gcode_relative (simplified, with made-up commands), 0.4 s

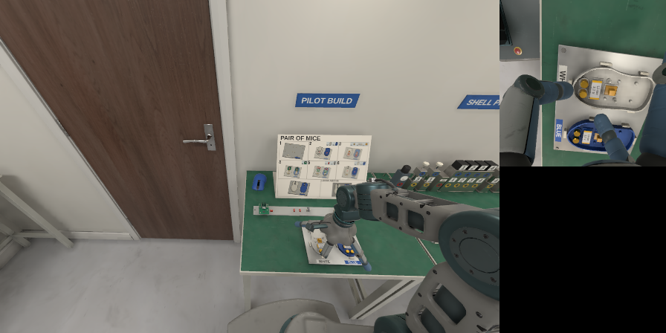R 313 -174 58, 0 0 -100, 68 -74 0, 46, tips 0 -30 158, 124 0 138, 0 35 158, -124 0 138. Base. Camera 24 150 707, 76 -11 -64, -15 -99 0

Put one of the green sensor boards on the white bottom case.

G91 G1 X0.0 Y0.0 Z0.0 A0.0 B0.0 C0.0 S26.7
M100 (thumb) 0.0 2.6 0.1
M100 (middle) 0.0 -6.5 0.1
